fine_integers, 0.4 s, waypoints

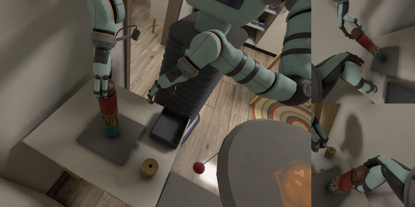R 572 -56 307, 0 -1 -100, 84 54 -1, 46, tips 12 12 104, 18 70 105, 3 70 105. L 453 68 273, 0 0 -100, -91 41 0, 70, tips 13 2 105, 18 -81 105, 4 -80 105. Base. Camera 766 216 672, -54 -28 -79, -62 77 15
57150,-5603,30735,15010,27582,-197,4554,1184,1210,10417,1802,7034,10503,320,7013,10547,45331,6799,27284,17046,-26374,-17,6989,1282,203,10460,1773,-8054,10540,350,-8039,10544,0,0,0

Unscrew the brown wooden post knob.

57202,-5700,30866,2687,31329,-49,2908,1372,3293,10013,1717,5295,10298,334,5790,10345,45292,6825,27311,17045,-26371,-3,7017,1288,171,10399,1768,-8074,10488,350,-8038,10473,3,-8,-3
